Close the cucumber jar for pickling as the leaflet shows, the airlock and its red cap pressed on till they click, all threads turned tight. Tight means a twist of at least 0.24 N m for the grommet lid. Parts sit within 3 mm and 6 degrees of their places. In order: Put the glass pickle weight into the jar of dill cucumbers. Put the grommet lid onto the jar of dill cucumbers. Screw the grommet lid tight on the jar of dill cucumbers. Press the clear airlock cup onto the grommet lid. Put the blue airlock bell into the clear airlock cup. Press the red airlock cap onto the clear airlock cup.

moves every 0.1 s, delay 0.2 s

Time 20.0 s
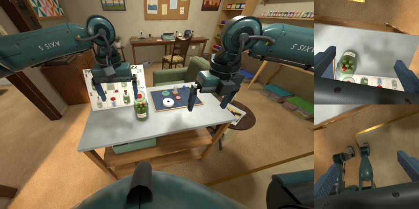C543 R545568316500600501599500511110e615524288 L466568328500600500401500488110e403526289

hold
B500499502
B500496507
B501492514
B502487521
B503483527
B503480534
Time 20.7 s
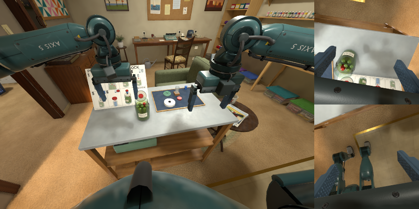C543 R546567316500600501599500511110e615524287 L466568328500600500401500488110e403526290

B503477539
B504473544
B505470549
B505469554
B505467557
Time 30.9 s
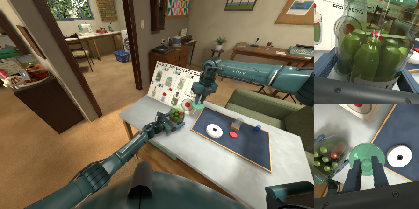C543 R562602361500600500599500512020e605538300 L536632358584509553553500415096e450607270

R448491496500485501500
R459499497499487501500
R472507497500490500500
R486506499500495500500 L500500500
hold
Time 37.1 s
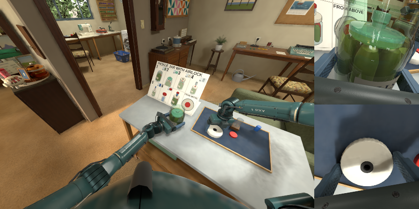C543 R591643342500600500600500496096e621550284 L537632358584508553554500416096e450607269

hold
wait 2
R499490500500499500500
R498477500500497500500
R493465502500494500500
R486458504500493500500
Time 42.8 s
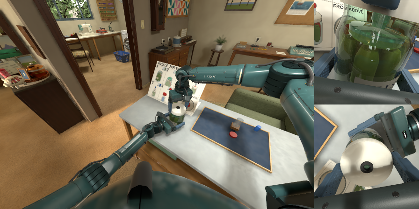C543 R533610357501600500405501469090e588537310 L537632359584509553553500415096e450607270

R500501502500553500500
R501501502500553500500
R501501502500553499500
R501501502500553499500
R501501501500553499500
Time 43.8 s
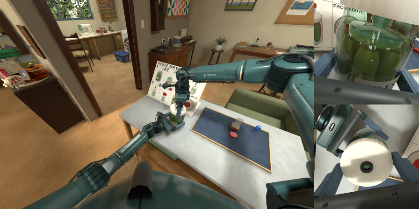C543 R532610357499600501519499598090e587532310 L537632358584509553553500415096e450607270

hold
hold
R501500500499501500517
hold
R501500500
hold
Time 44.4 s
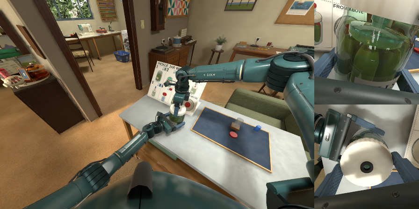C543 R532610357500600501536499593091e586531310 L537632358584509553553500415096e450607270

R500500500499496500500
R500500500500479500500
R499500500500460501500
R500500499500452501500
R501500500501450500500
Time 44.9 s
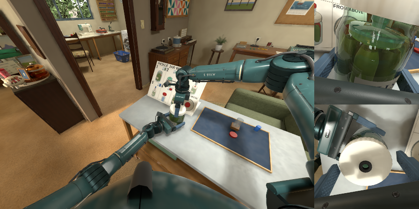C543 R533610357500600500523500597107e586532310 L536632358584509553553500415096e450607269

R500500500501450500500
R499500500500451501500e500501500
R500500500500450501500
R500499500501450501500
R501500500501451500500
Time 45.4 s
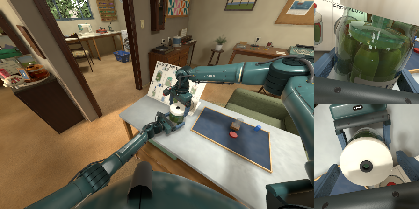C543 R533610357500600500435500576107e587534310 L536632358584509553553500415096e450607270

R500500500500451500500
R500500500500450501500
R500500500500450501500e500500500
R500500500501450500500
R499500501501454501500
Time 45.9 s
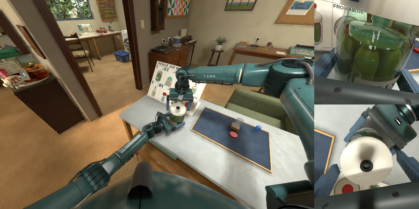C543 R533610357500600500400500492107e588536310 L537632358584508553553500415096e450607269

R500501500500471501500
hold
hold
R500499500500500500493
hold
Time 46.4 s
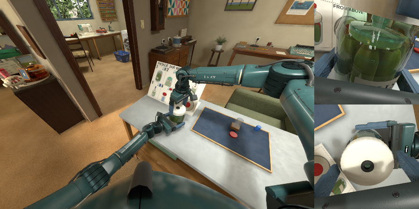C543 R533610357500600500425500434107e588537310 L536632358584508553553500415096e450607269

hold
R500500500500501500493
hold
R500500500500500500493
hold
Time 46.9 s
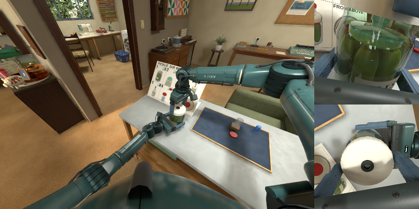C543 R533610357500600500425500434093e588537310 L536632358584509553553500415096e450607269

R501500501500500500493
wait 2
R501500500500501499500
R501501500500508499500
R501502501500518500500
R501503501500532499500
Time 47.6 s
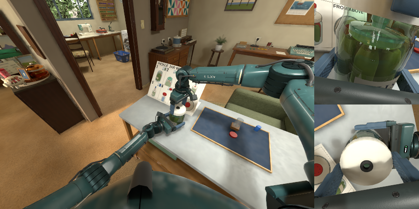C543 R533610357500600500425500434089e588537310 L537632358584509553553500415096e450607270

R501503500500543499500
R501502500500549499500
R501502500500550499500
R501502500499550499500e497495501
R500502500499550499500
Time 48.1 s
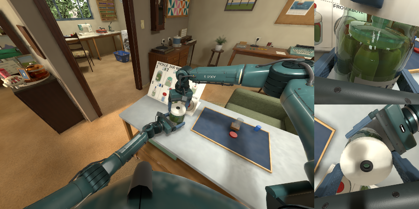C543 R533610357499600500400499492089e588537310 L537632358584509553553500415096e450607270

R500502500499550498500
R500502500499549498500
R500501500499549499500
R500501500499547499500
R500501500499537499500
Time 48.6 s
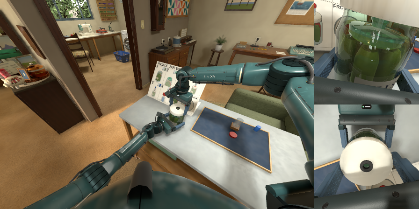C543 R533611357499600500436499577089e587535310 L536632358584509553553500415096e450607270

R500501500499527499500
R499501500499523499500
R499500501499521500500e496496501
R499500501499514500500
R500500501500507500504
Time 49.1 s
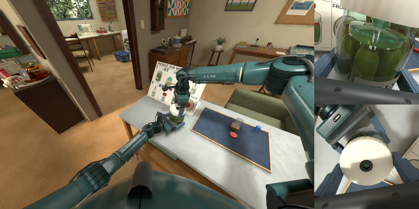C543 R533611357500600500494500600089e587534310 L536632358585509552552500415096e450607270

R501500501500504500500
hold
hold
hold
R500500501500504500518
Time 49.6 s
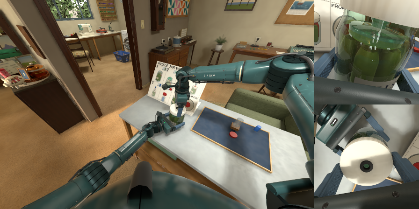C543 R533611357500600500503500600089e587533310 L536632358586509551551500414096e450606271

hold
hold
hold
R500494500
R500483500
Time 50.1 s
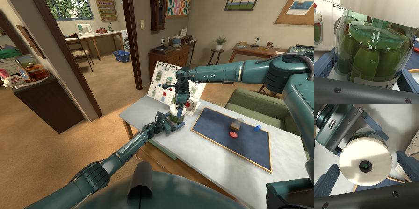C543 R533611357500600500506500600107e586533310 L536632358584508553553500415096e450607270

R506471499500499500493
R516461499
R529463498500500500493
R540473497500500500493
R548485496499500500493
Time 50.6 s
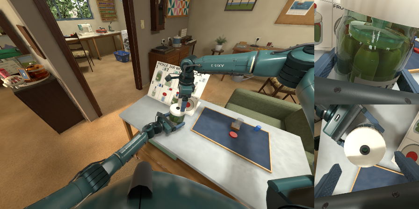C543 R537597357500600500506500600097e590527307 L536632358584508553553500415096e450607269

R553494496499500500493
R553500496500500500493
R553504496500500500493e528504477
R552507496500500500493
R552509496500500499493
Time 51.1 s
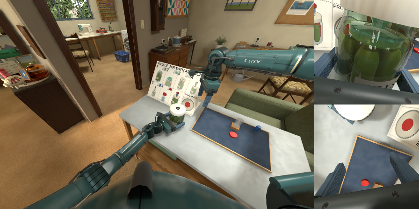C543 R565591355500600500506500600079e608526296 L536632358584508553553500415096e450607269

R552512496500500499493
R552514496500500500493
R551515497500500500493
R550516497500500500493
R549518496
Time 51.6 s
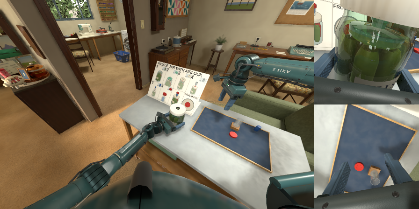C543 R594598352500600500506500600062e620531284 L536632358584508553553500415096e450607269

R549520496e508507488
R548523497e505506492
R545524497
R538525497501501499500
R527524498
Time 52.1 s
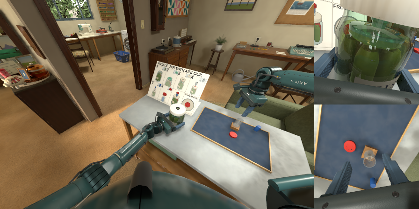C543 R621609350499600499505501600058e625536277 L536632358584508553553500415096e450607269

R514517499
R505507500500500500500
hold
hold
hold
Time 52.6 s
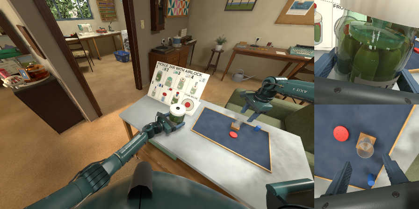C543 R631618349500600500506500600058e625540277 L536632358584508553553500415096e450607269

R495508500
R490516501
R492520501
R496519500
R498519500
R499517500
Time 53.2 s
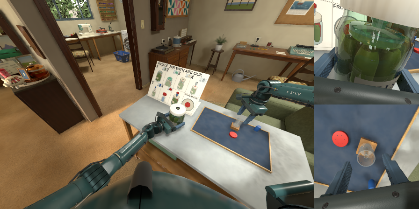C543 R628623349500600500506500600058e624542279 L536632358584508553553500415096e450607269

R500510500
R500503500
hold
R500500500500500500468
hold
hold
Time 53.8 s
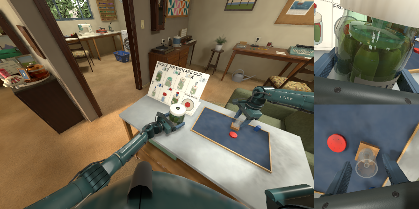C543 R628630349500600500506500600058e623544281 L536632358584508553553500415096e450607269

hold
hold
hold
hold
hold
